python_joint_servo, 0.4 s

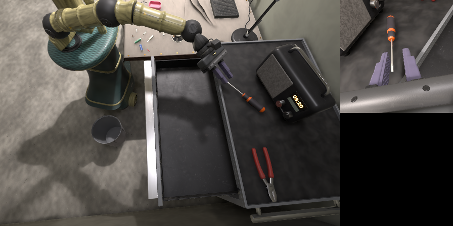R joints -81 59 12 40 -66 33 -115, 227 835 1012, 47 77 -42, 85 -52 0, 24. Torso joints 539. Camera 624 679 1553, -35 -6 -93, -20 98 2
arm.servo_j([-1.413, 1.035, 0.208, 0.693, -1.156, 0.577, -2.012])
arm.gripper.move(0.024)
torso.move(0.539)

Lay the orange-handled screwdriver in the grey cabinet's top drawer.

arm.servo_j([-1.386, 1.202, 0.335, 0.446, -1.088, 0.532, -2.267])
